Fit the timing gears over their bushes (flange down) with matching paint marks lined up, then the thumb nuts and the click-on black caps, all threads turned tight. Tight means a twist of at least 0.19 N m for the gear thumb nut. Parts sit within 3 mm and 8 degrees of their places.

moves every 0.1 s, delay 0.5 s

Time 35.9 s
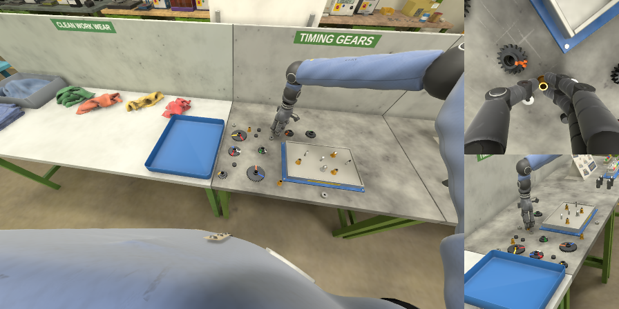C554 R569671418500600501423501436008t500484677i515513679m485514679e625541334

R511472479500506500500t500507497
R519471466500513501500
R526476455499520502500i500493497
R530482449499525502500t500508497i500492497m500494498e548496460
R531484448499528501500t500509497e541483460
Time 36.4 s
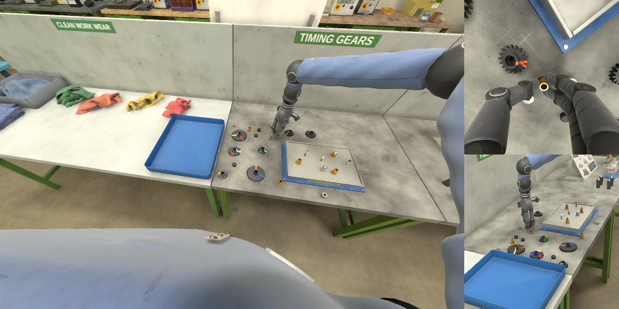C554 R569669417500600501423501436006t500485676i515513678m485513678e626540334

R530484448498528501500e538482459
R527485451497524502500e537491458
R525489455498520502500e533499460
R519495467498512501500
R511500479
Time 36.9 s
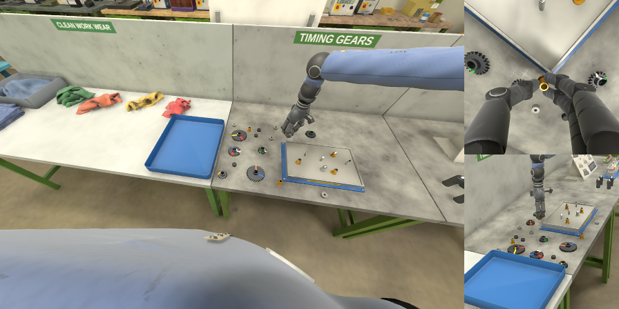C554 R580656398498600502408499460005t500486676i515513678m485513678e647533318

R504503490499501500500
R500502497
hold
R499499500
hold
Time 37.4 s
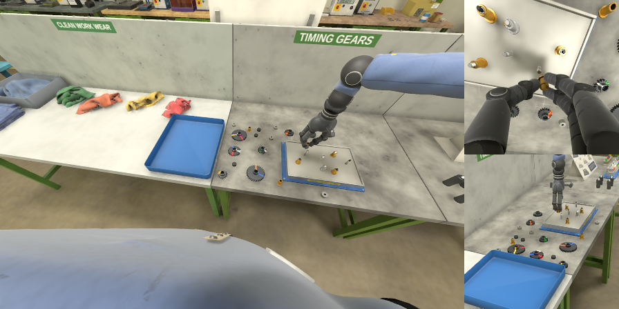C554 R595649375496600501400496499005t500486676i515513678m485513678e665527297

hold
hold
R499501499499500499500
R499504498499500498500
R499507499
